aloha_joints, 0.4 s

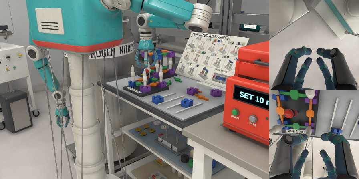R joints 46 58 -71 141 -118 89 54, 249 -220 1037, -2 0 -100, -81 -58 2, 46, tips 0 -30 123, 30 0 123, 0 29 123, -29 0 123. L joints -1 29 -71 50 -160 24 -36, 82 341 592, 0 0 -100, 0 -100 0, 20, tips 0 17 123, 17 0 123, 0 -17 123, -17 0 123. Torso joints 650. Base. Camera -755 -1005 1361, 71 62 -34, 64 -76 -4
[-0.025, 0.499, -1.233, 0.871, -2.792, 0.412, -0.628, 0.16, 0.000, 0.017, 0.123, 0.017, 0.000, 0.123, 0.000, -0.017, 0.123, -0.017, 0.000, 0.123, 0.811, 1.019, -1.233, 2.456, -2.068, 1.561, 0.944, 0.36, 0.000, -0.030, 0.123, 0.030, 0.000, 0.123, 0.000, 0.029, 0.123, -0.029, 0.000, 0.123, 0.650, 0.000, 0.000, 0.000]

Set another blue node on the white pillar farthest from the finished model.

[-0.025, 0.499, -1.233, 0.870, -2.791, 0.411, -0.629, 0.16, 0.000, 0.017, 0.123, 0.017, 0.000, 0.123, 0.000, -0.016, 0.123, -0.017, 0.000, 0.123, 0.695, 1.205, -1.327, 2.495, -2.228, 1.397, 0.588, 0.38, 0.000, -0.030, 0.124, 0.031, 0.000, 0.123, 0.000, 0.030, 0.123, -0.030, 0.000, 0.124, 0.650, 0.000, 0.000, 0.000]
